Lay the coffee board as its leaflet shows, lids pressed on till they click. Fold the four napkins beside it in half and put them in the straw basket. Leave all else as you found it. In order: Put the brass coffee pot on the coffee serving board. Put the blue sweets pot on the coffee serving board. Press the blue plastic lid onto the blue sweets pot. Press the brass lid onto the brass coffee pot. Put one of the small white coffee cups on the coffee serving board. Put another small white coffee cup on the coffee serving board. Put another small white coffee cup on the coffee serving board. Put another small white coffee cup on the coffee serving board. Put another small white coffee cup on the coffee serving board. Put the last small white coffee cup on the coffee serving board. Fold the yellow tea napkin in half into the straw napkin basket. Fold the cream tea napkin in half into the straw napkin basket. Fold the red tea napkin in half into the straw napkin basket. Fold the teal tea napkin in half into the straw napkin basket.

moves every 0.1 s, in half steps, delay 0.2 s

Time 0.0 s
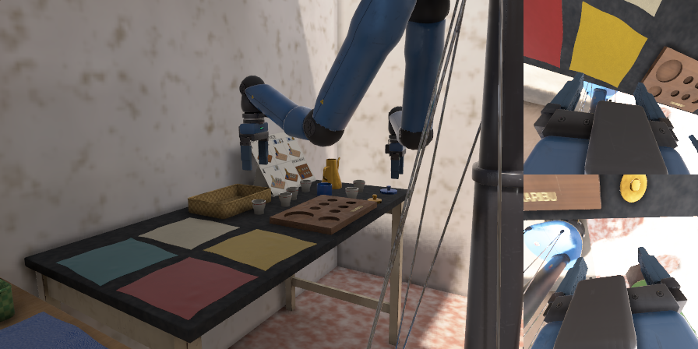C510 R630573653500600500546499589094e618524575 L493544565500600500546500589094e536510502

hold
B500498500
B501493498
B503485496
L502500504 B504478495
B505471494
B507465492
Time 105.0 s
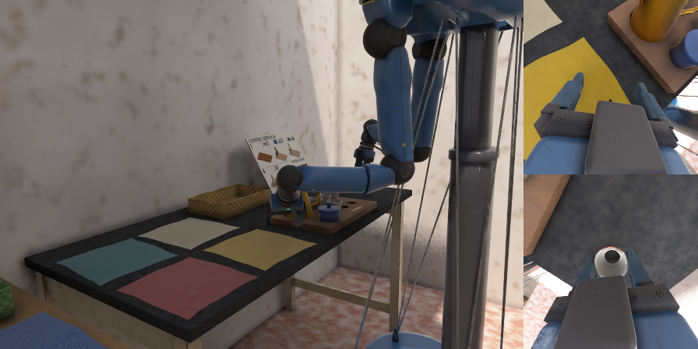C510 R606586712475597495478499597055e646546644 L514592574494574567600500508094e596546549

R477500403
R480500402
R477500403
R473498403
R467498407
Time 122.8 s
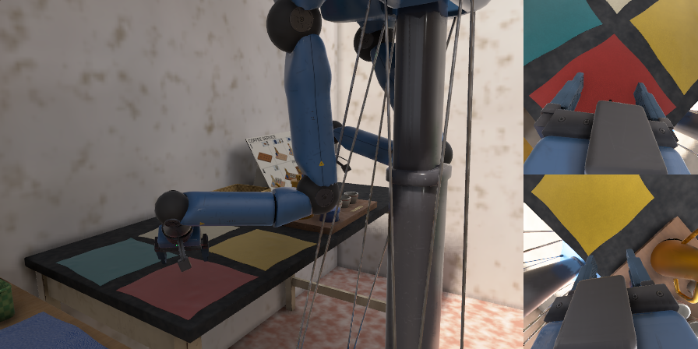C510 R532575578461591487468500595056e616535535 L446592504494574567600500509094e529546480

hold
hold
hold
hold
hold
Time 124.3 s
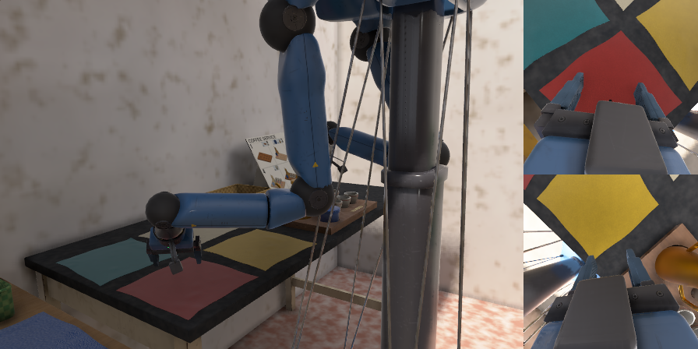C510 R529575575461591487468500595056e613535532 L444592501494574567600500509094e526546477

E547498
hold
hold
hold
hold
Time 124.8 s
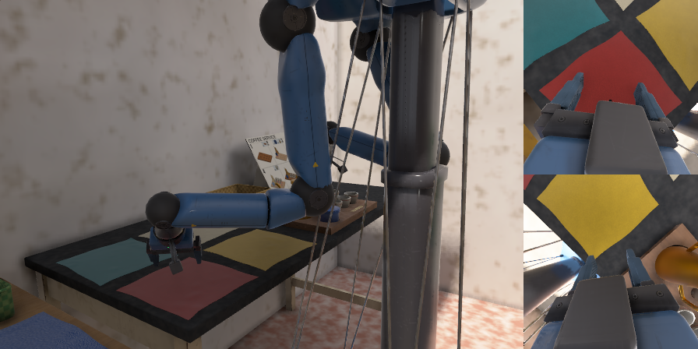C510 R529575576461591487468500595056e613535532 L444592501494574567600500509094e526546477

hold
hold
R497502500502498499500 L502500506496502501500
R493506500504494495497 L505500514490506500495
R487512499504488492500 L508500524483510500500
R483518497507482490500 L511500532476514501491
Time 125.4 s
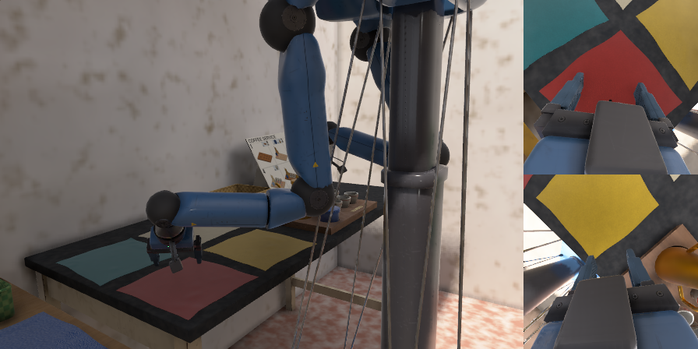C510 R529576575462592488467499594056e613535533 L444592502495576565600501508094e526546477

R480520500509480488500 L513500538473516500500
R480520500509480486500 L513500538471516501496
R479520498509480486500 L514500537471516501500
R479520498508480487500 L518502534471518501494
R480520500508480487500 L524502537474522502500
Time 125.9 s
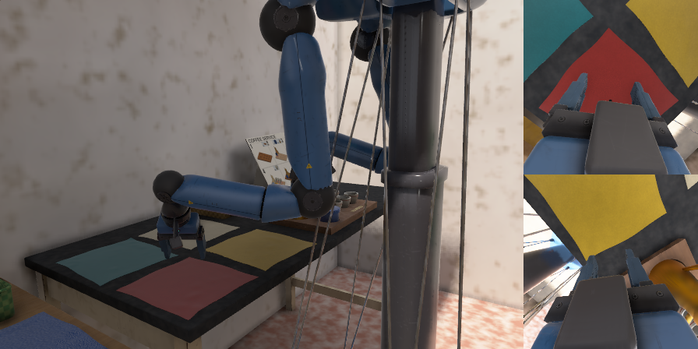C510 R524581575475596489451497587053e609540544 L447592511502589545600502493081e525546473

R480520500509480486497 L532502541478524504494
R480520500509480486497 L540502540482526506500
R480520500509480488500 L547504540485528506494
R483520500509480488500 L551504539485530506500
R484522502508480487500 L553504538485530506494
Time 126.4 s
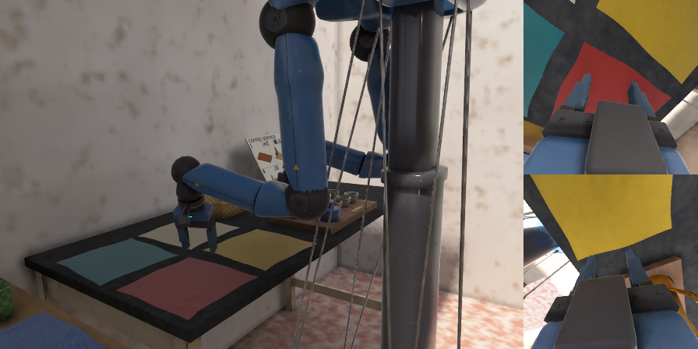C510 R518587575489599494435498576051e600544554 L456593522505597523596502471064e522546470

R486524501507484490500 L553506538486530505500
R487526502505490494500 L551506539486530505494
R487528502502494496500 L548506539485530506500
R490528503 L546510536486528508500
R494530502 L537520527491518504500
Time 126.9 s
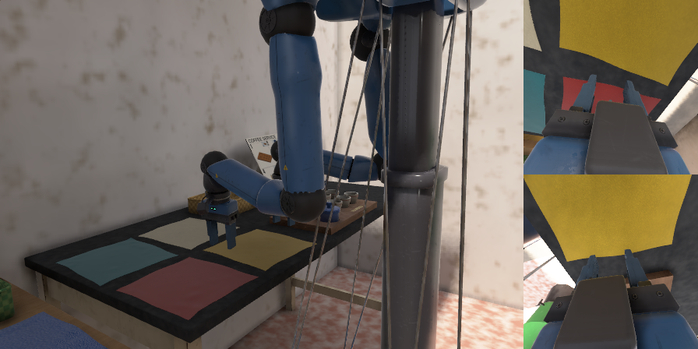C510 R514594575499600499424500565050e592546558 L470594533503600506583501444051e520546468

R495530504 L527530517496510501500
R495528504 L517534510
R495526504 L509534506
R497520502 L505526504
R498514501 L505516504
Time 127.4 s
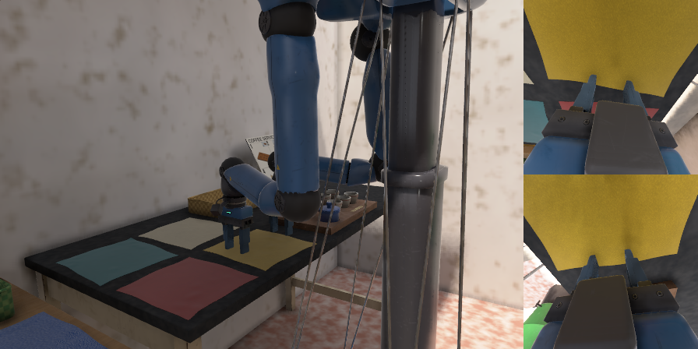C510 R512602576500600499424500565050e590546558 L478602538500600500575500434051e517546469

L504508502
hold
hold
hold
hold
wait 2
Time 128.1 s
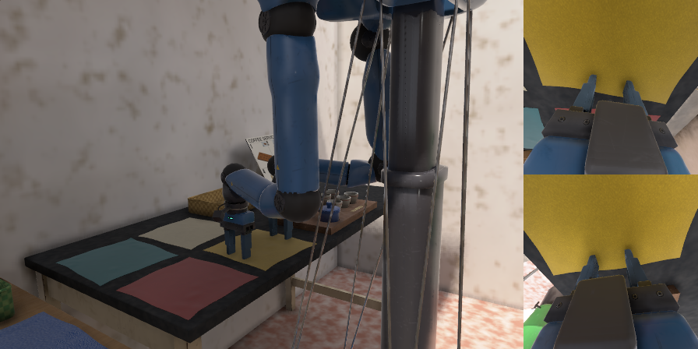C510 R512605577500600499424500565050e590546559 L479605539500600500575500434051e517546469

hold
R500502500
L500502500
R500504500 L500506500
R500508500 L500508500
L500506500500500500497
R500508500
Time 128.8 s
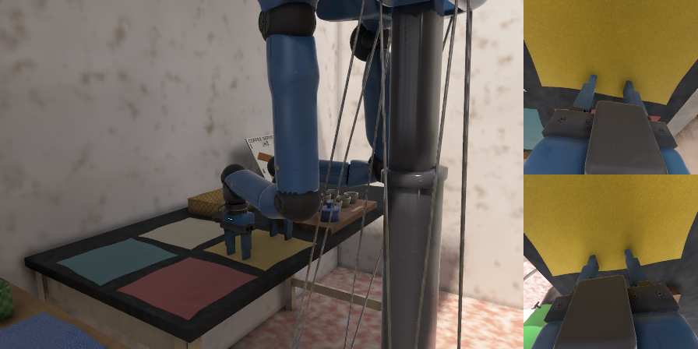C510 R512605577499600500424500565050e590546559 L479605539500600500575500434051e517546469

L500508500
L500508500500500500508
hold
hold
hold
hold
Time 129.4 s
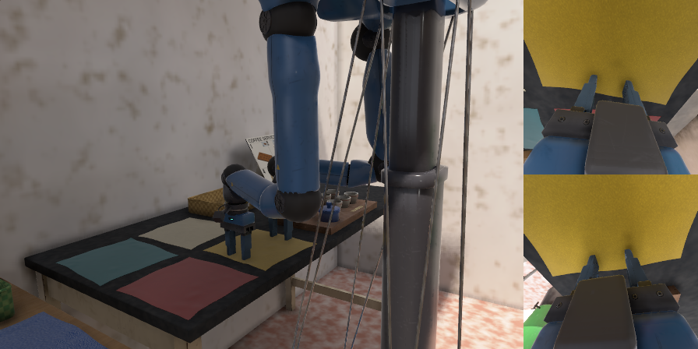C510 R512605577499600500424500565050e589546559 L479605539500600500575500434049e517546469

hold
hold
R500508500500500500490 L500506500500500500492
R500506500500500500490 L500506500500500500490
R500506500497500500490
R500506500498500501490
L500506500502500499497
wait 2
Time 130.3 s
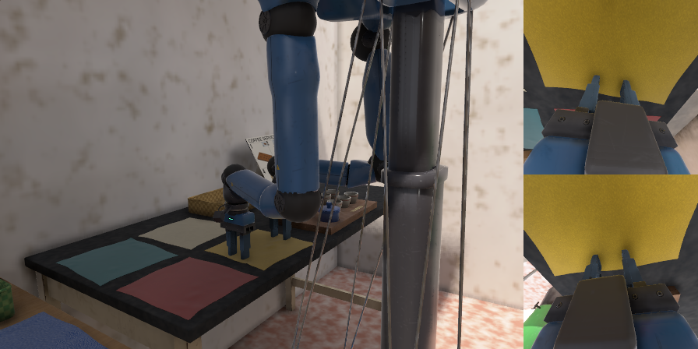C510 R511605577499600500424499565040e589546559 L479605539500600500575500434040e517546469

R500506500499500498492 L498506501500500500490
L498506501500500500490
L498506501500500500503
R500506500500500500503
R500506500500500500495 L500506500500500500497
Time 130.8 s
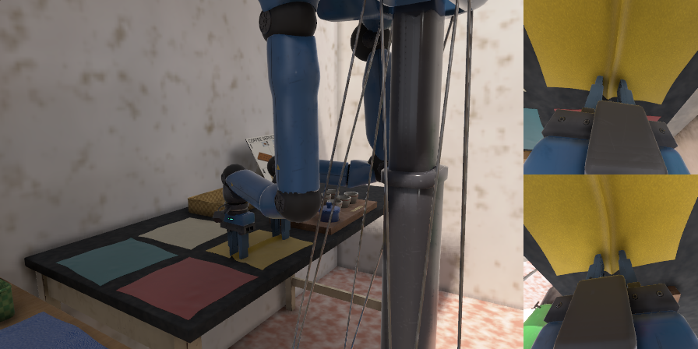C510 R512605577500600500424500565030e589546559 L479605539500600500575500434028e517546469

hold
hold
hold
R500506500498500501490
hold
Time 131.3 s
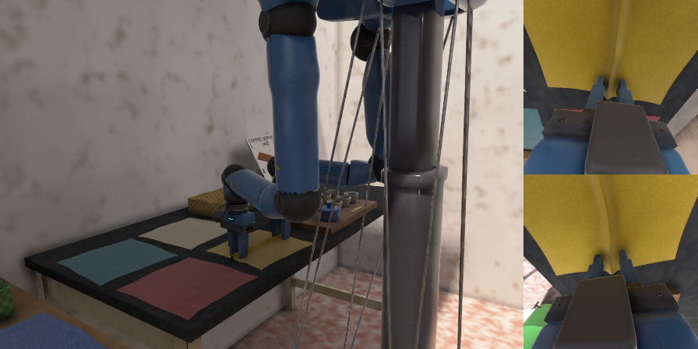C510 R511605577500600500424500565028e589546559 L479605539500600500575500434026e517546469

R500506500500500500504
R500506500499500498497 L500506500500500500490
L500506500500500500490
L498506501502500499503
hold
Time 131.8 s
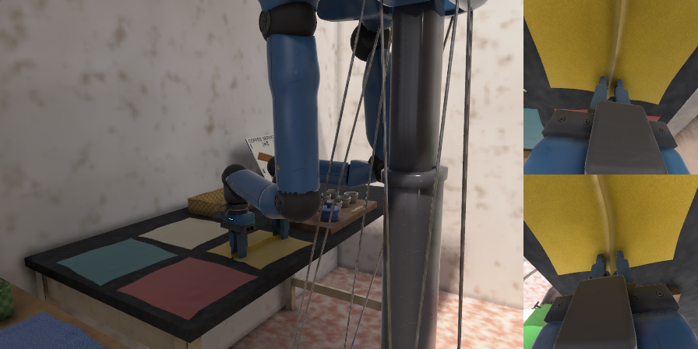C510 R511605577500600500424500565022e589546559 L479605539499600500575500434017e517546469

hold
hold
hold
R502506499500500500491 L500506500500500500491
R502506499500500500490
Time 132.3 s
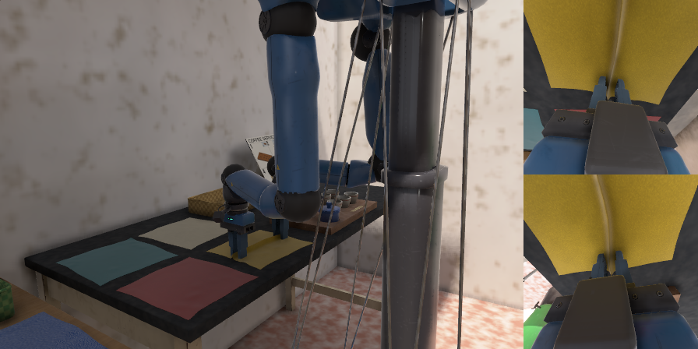C510 R511605577500600500424500565020e589546559 L479605539500600500575500434020e517546469

R501506502498500501503
R501506502
hold
hold
hold
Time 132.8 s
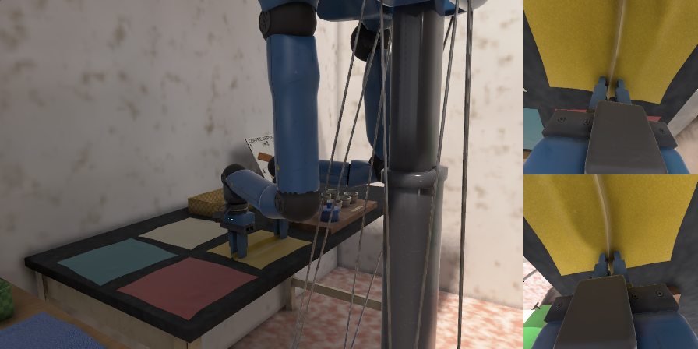C510 R511605577499600500424499565014e590546558 L479605539500600500575500434020e517546469

hold
L500506500500500500503
hold
R500506500499500498493 L500506500500500500496
R500506500499500498493
R500506500500500500493
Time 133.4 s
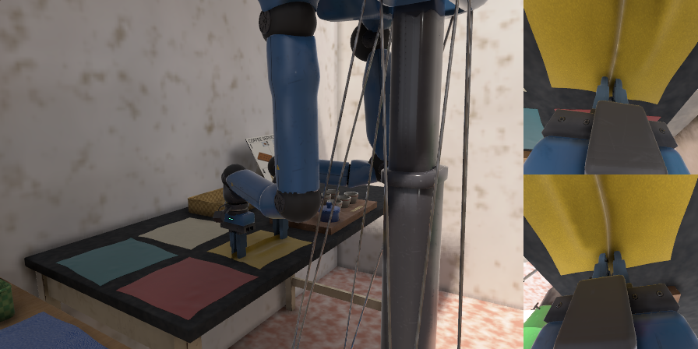C510 R511605577499600500424499565014e590546558 L479605539500600500575500434014e517546469

hold
hold
R501506502500500500504 L499506498499500498503
R501506502500500500495 L499506498499500498495
hold
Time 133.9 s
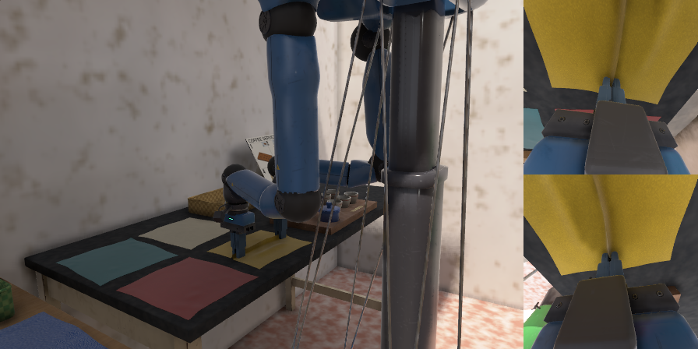C510 R511605576499600500424500565004e590546559 L479605539499600500575501434006e517546469

hold
hold
hold
hold
hold
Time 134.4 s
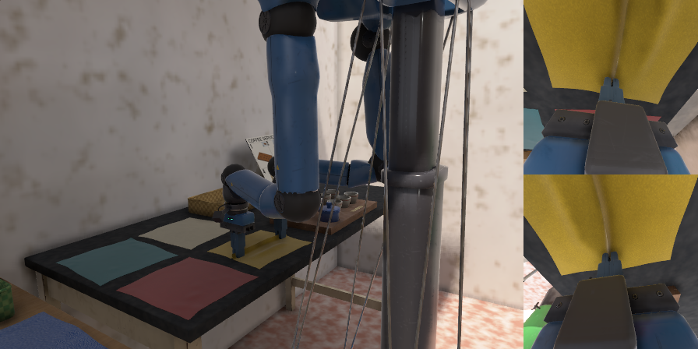C510 R512605577499600500424499565002e590546559 L479605539500600500575500434002e517546469

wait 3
R500500500 L502500499500500500500
R500492500 L502492499
R500478500501500502500 L500478500501500502500
R500464500502500503500 L500466500502500503500
R502460499502500503500 L502460499502500503500
R502458499502500503500 L500458497502500503500
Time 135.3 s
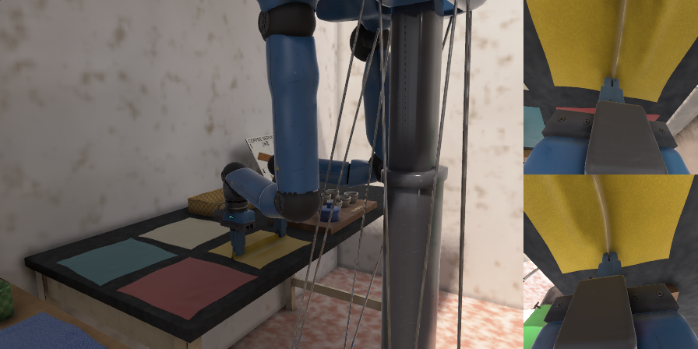C510 R511603577499600500424499565002e590546558 L479603539499600500575501434002e517546468

R500458500502500503500 L499458498502500503500
R498458501504500502500 L498458501502500503500
R495458504504500502500 L497460502502500503500
R492458506502500503500 L494460505505498504500
R489458508506500508500 L490458507508498507500
